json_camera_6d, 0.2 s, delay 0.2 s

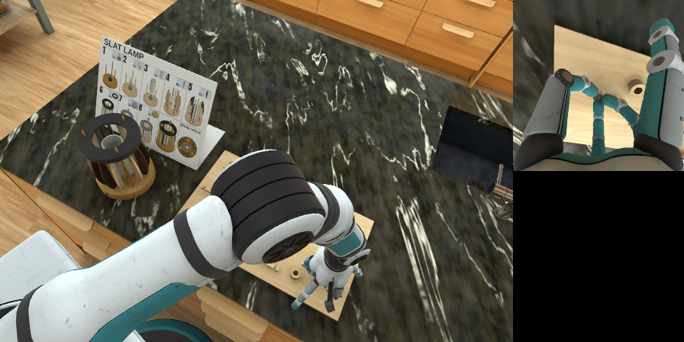R 176 290 920, -7 55 83, -42 -77 48, 12, tips 0 -14 132, 100 -32 139, 8 11 133, -8 11 133, -100 -32 139. Base. Camera 954, 7 -55 -83
{"arm": {"position": [0.176, 0.290, 0.920], "rotation": [-0.907, 0.315, -0.279, -0.416, -0.774, 0.478], "gripper": 0.012, "thumb": [0.000, -0.014, 0.132], "index": [0.100, -0.032, 0.139], "middle": [0.008, 0.011, 0.133], "ring": [-0.008, 0.011, 0.133], "little": [-0.100, -0.032, 0.139]}, "base": [0.000, 0.000, 0.000]}

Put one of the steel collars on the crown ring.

{"arm": {"position": [0.146, 0.235, 0.881], "rotation": [-0.905, 0.317, -0.283, -0.420, -0.771, 0.479], "gripper": 0.000, "thumb": [0.000, -0.012, 0.131], "index": [0.099, -0.032, 0.140], "middle": [0.007, 0.009, 0.132], "ring": [-0.007, 0.010, 0.131], "little": [-0.101, -0.033, 0.139]}, "base": [0.000, 0.000, 0.000]}
